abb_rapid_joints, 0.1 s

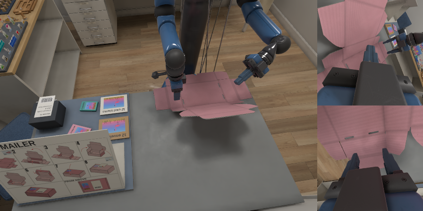R joints 1 -8 106 4 -97 -90, 385 -206 77, 0 7 -100, 100 -1 0, 62. L joints 4 -15 106 62 -69 -39, 434 58 172, 42 -79 -44, -56 -61 57, 0. Torso joints 796. Base. Camera 848 -333 761, -50 4 -86, 13 99 -2
T_ROB_R: MoveAbsJ [1.1,-8.2,105.5,4.2,-97.3,-90.2], vmax, fine, tool0;
T_ROB_R: g_MoveTo 62.0;
T_ROB_L: MoveAbsJ [4.4,-15.0,106.2,61.8,-69.4,-39.1], vmax, fine, tool0;
T_ROB_L: g_MoveTo 0.0;
Set_torso [795.8];
Set_base [0.0,0.0,0.0];

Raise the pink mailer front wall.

T_ROB_R: MoveAbsJ [-1.7,-7.8,103.6,5.2,-95.9,-87.3], vmax, fine, tool0;
T_ROB_L: MoveAbsJ [0.3,-21.8,110.0,52.1,-64.8,-32.5], vmax, fine, tool0;
Set_base [0.1,0.0,0.0];
